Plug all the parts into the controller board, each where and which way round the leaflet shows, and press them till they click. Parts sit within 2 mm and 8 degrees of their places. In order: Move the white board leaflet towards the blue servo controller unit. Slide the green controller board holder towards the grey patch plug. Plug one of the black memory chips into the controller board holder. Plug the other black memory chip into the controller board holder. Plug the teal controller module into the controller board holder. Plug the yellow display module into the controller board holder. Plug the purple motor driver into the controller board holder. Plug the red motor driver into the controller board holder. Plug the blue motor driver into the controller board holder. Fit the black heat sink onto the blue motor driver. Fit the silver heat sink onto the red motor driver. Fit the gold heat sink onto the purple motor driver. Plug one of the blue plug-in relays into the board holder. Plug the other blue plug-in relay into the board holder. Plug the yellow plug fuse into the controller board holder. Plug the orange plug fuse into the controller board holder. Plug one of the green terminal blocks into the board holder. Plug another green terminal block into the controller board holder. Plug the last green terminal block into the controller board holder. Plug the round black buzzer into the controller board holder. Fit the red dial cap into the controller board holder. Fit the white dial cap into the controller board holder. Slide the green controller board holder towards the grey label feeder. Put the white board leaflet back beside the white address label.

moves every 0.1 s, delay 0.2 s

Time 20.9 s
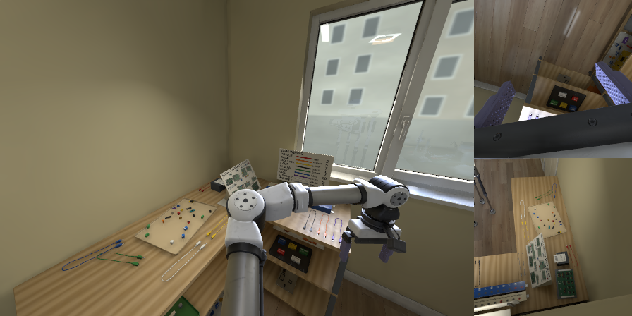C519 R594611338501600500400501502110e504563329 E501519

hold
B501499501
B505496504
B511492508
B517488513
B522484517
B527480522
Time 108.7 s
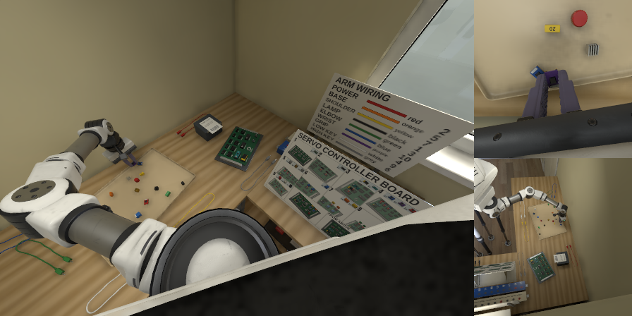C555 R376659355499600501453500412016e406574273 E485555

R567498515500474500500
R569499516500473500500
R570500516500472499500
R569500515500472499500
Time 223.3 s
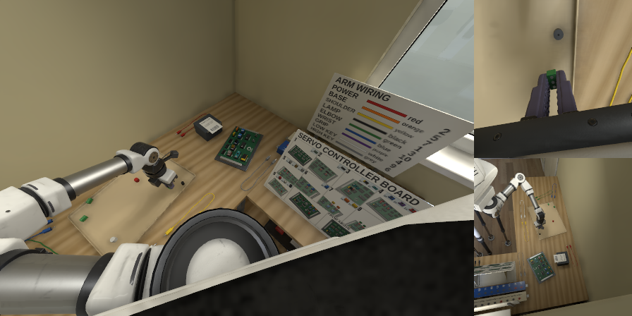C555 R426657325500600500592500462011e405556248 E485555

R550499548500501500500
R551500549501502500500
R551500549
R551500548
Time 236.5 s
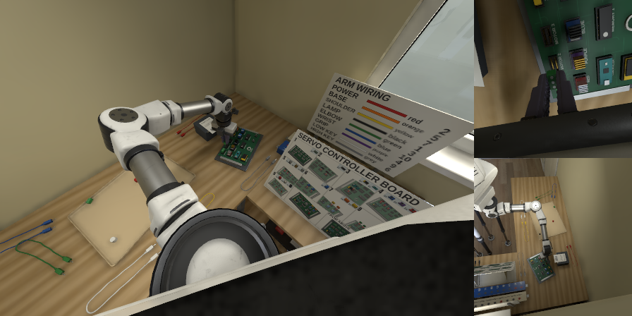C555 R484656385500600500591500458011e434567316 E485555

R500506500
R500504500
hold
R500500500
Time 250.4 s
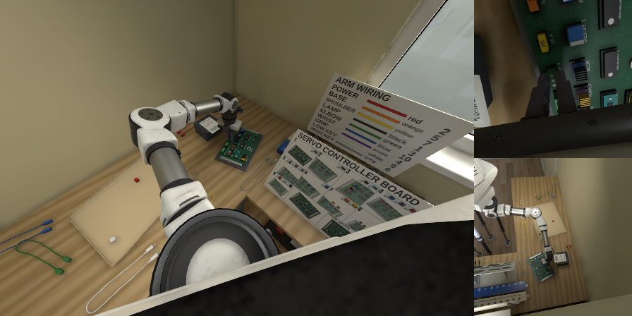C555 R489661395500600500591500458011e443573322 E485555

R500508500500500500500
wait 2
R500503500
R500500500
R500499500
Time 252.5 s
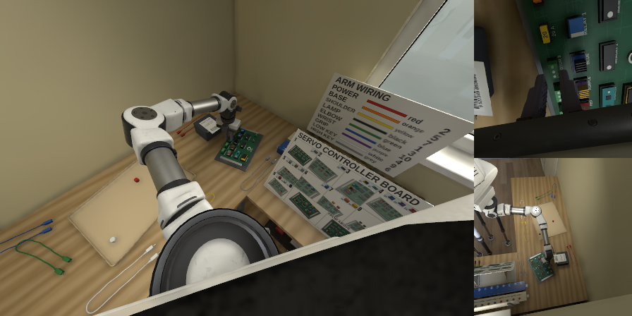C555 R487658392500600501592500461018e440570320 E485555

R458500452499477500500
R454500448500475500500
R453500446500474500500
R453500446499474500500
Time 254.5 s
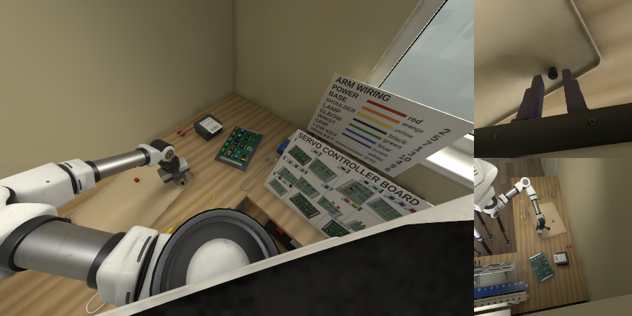C555 R434665332500600501582500558026e405557261 E485555

R501505500
R501509500500500501500
R500510500
R499507500
hold
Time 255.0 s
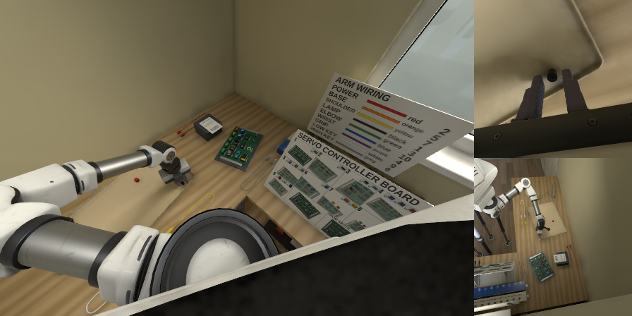C555 R434667332499600501582500558026e405558262 E485555

hold
R500500500500500500474
hold
hold
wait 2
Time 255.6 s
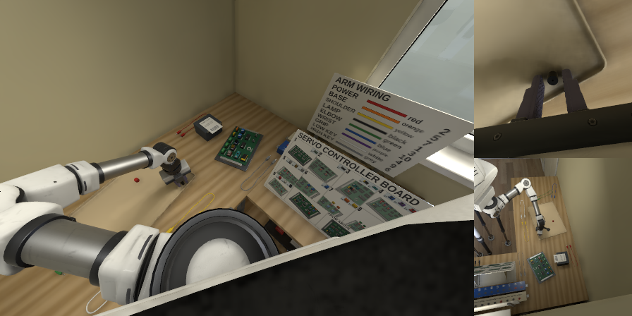C555 R434669332499600501582500558025e405559262 E485555

hold
hold
R500497500
R500494500
R500490500
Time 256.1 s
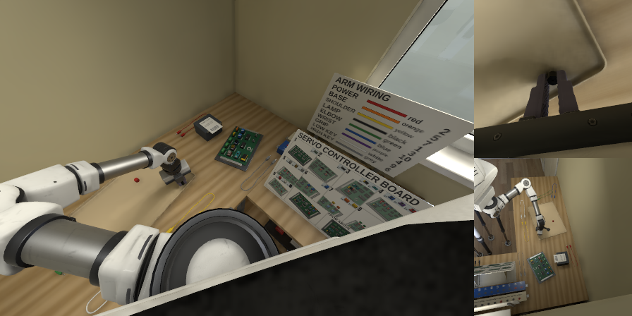C555 R434669332499600501582500558013e405559262 E485555

R500489500
R500490500
R500492500
hold
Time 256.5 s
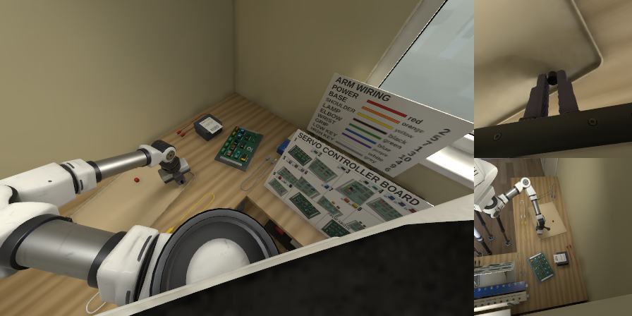C555 R434665332499600501582500558013e406557261 E485555

hold
hold
R505496503
R511490506
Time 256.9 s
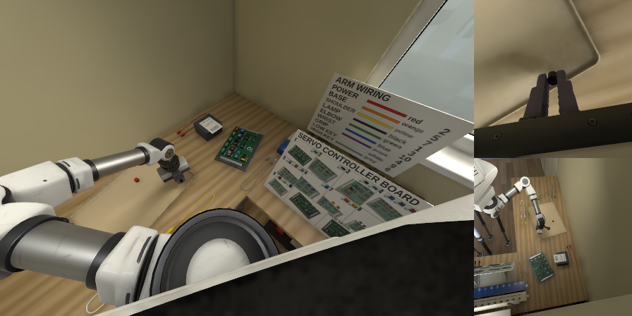C555 R434663332499600501582500558013e406556261 E485555

R520485512
R529484518
R541486526
R550491531
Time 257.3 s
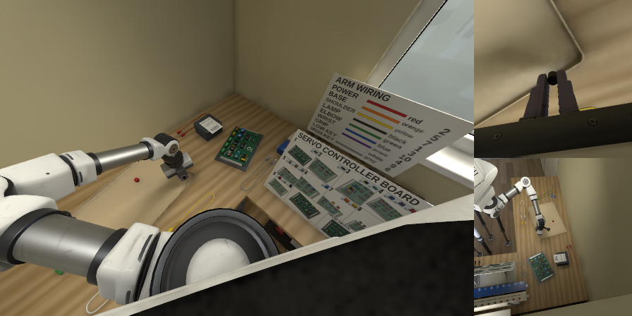C555 R439659335499600501582500558013e407554263 E485555

R556496534
R558499535
R559500536500500499500
R559500536
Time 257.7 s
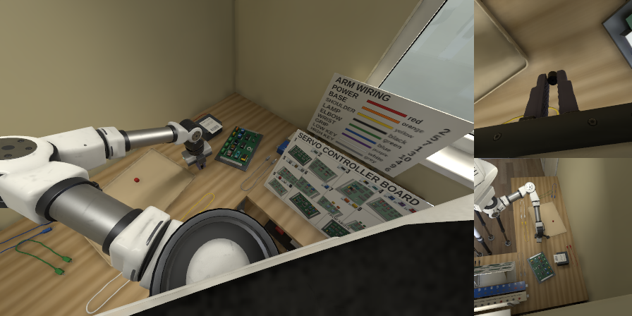C555 R463656350499600500582500558013e414555286 E485555

R560500536
R559500536
R559500536
R557500534
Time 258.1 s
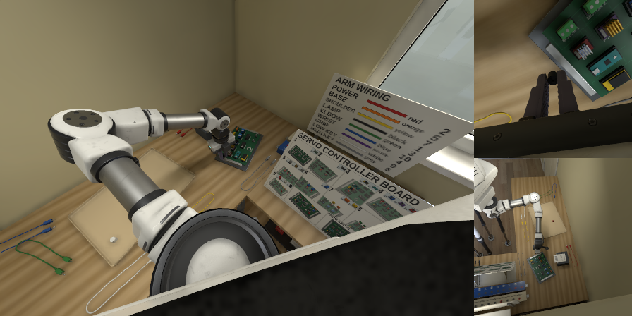C555 R488655364500600500582500558013e427560307 E485555

R550500531
R542500526
R531501519
R521503513
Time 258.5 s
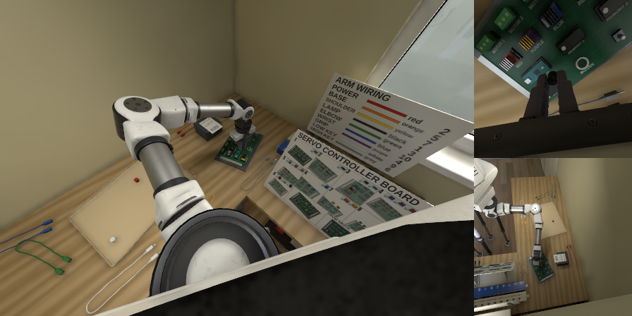C555 R508656377500600500582500558013e444564322 E485555

R510507507
R504509503
R500509500
R500507499
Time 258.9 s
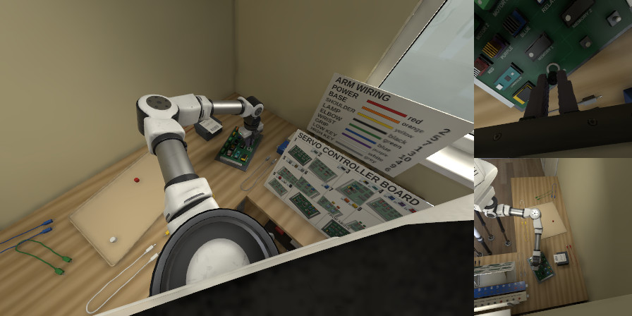C555 R514657380500600500582500558013e449566326 E485555

hold
R500501500
hold
hold
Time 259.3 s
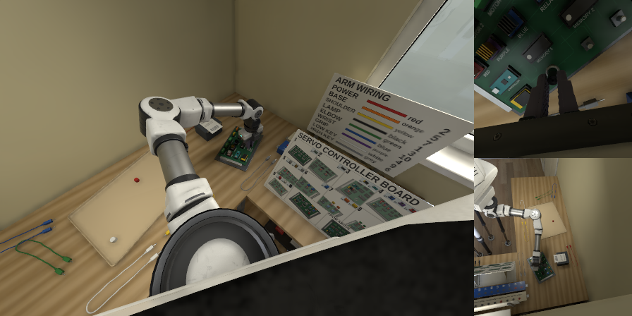C555 R514660380501600500582499558013e449568326 E485555

R500502500
R499505501
R500506501
R500505500
R500505500
R500505500
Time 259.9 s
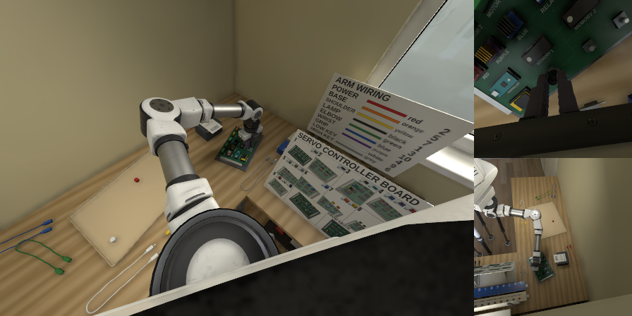C555 R514661380501600500582499558013e449569326 E485555

R500505500
R500506500
R500505501
R499505501
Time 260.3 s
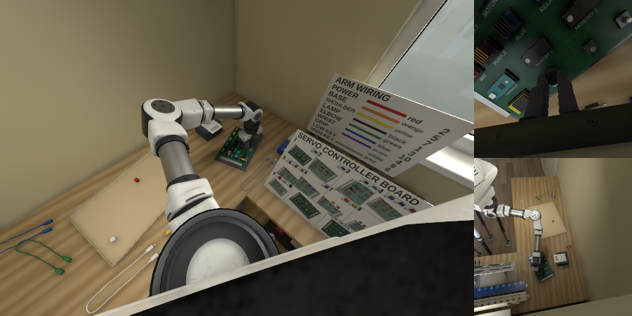C555 R514663380501600500582499558013e450570327 E485555

R499506501
hold
hold
R499502501
R499500501
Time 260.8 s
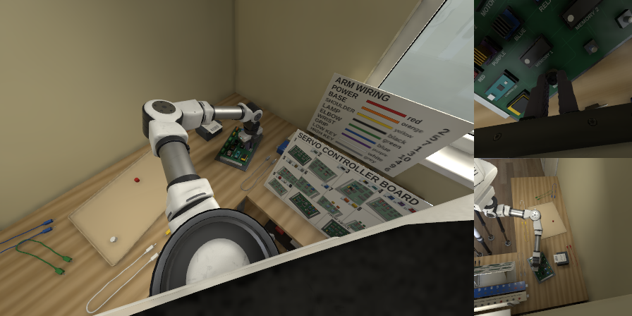C555 R514664381501600500582499558013e450570327 E485555

R500499501
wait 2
R499499501501500500515
R499499501501500500507
hold
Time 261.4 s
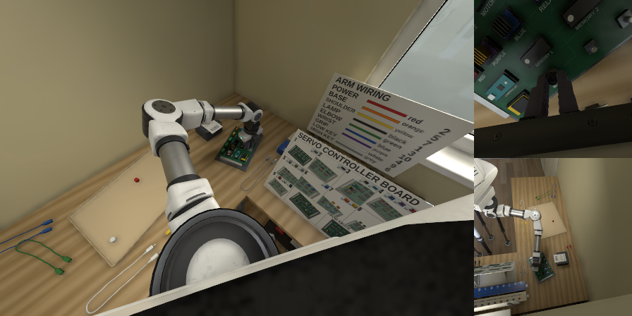C555 R514663380500600500582500558013e450570327 E485555

hold
R500498500
R499493499
R494488498
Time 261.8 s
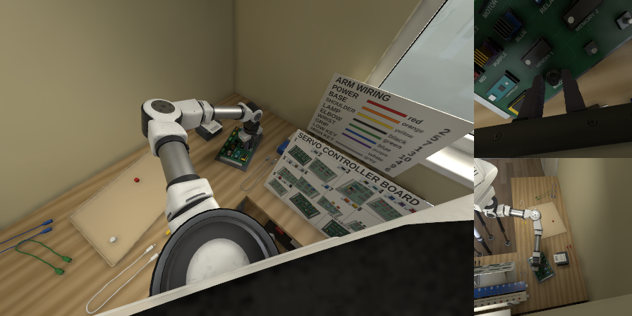C555 R514663380500600501582499558020e450570326 E485555

R485484495
R473486491500500500510
R461491487
R449496483
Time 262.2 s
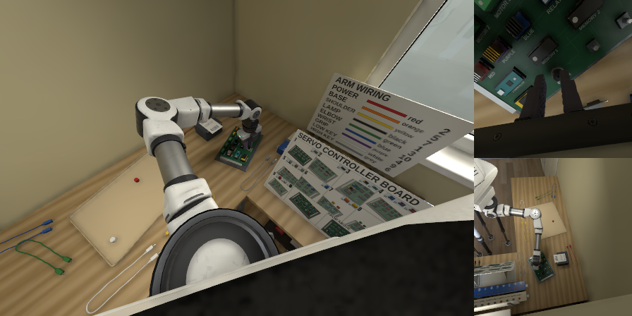C555 R510658379500600501582499558020e444566323 E485555

R440499480
R434500478499500500500
R432500478
R433500478
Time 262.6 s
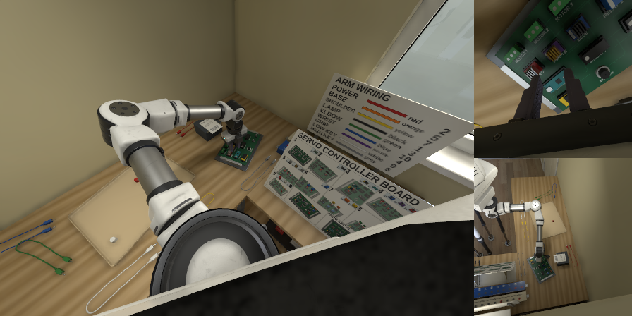C555 R492656373500600501582499558030e433562313 E485555

R433500477
R433500477
R432500477
R433500478
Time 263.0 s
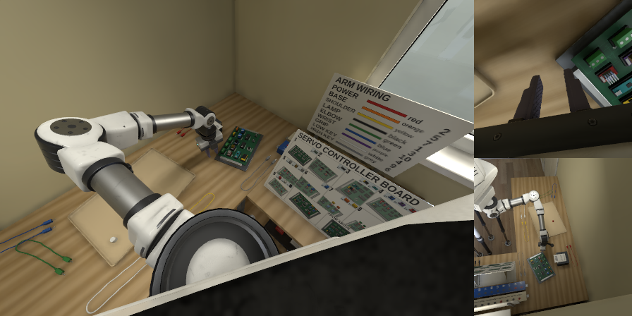C555 R461656363500600501582499558030e415559291 E485555

R432500478
R433501478
R432501478
R433500478
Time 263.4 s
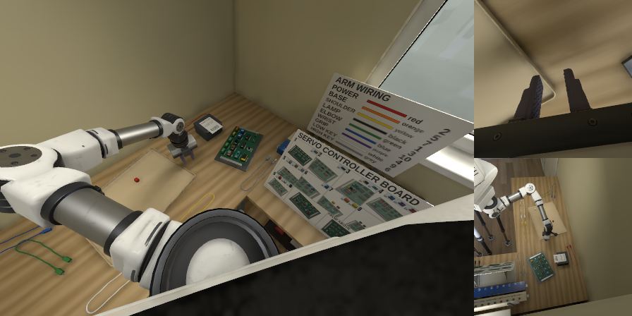C555 R437656355500600501582499558030e410558278 E485555

R432500478
R433500479
R435501479
R442501481
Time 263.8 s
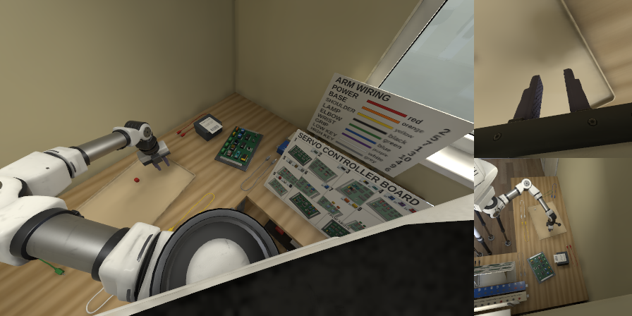C555 R409656346500600501582499558030e406559264 E485555

R451501484
R464503489
R476507493
R488511496
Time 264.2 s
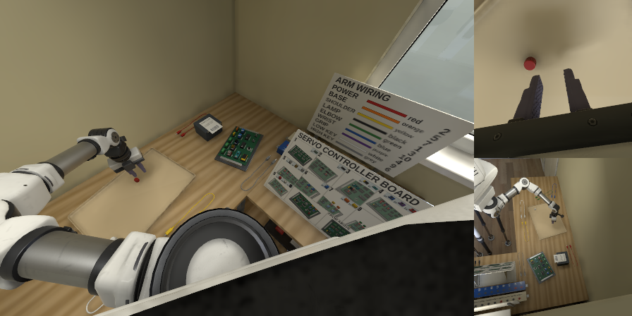C555 R385657338500600501582499558030e404563257 E485555

R495514498
R499514500
R500511501
R500507501
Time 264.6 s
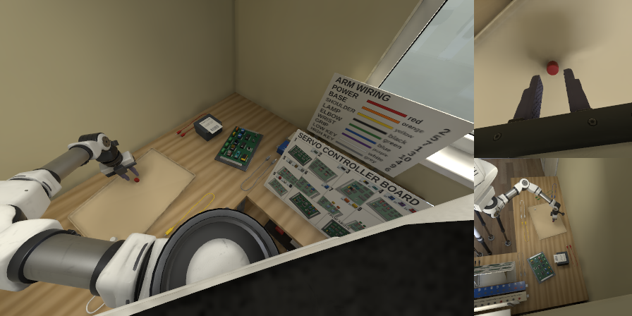C555 R378661336500600500582500558030e403567257 E485555

hold
hold
hold
R501505499
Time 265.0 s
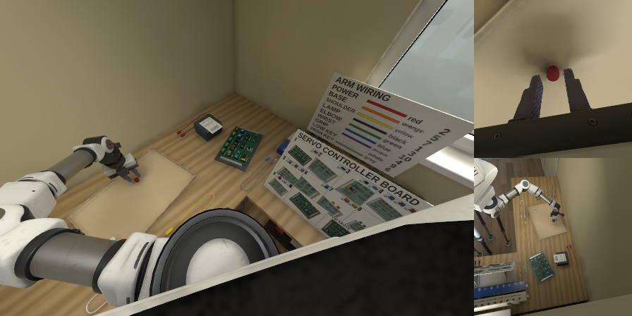C555 R378664336500600501582500558030e403568257 E485555

R501509499500499500500
R501511499
R500508500
R500506500
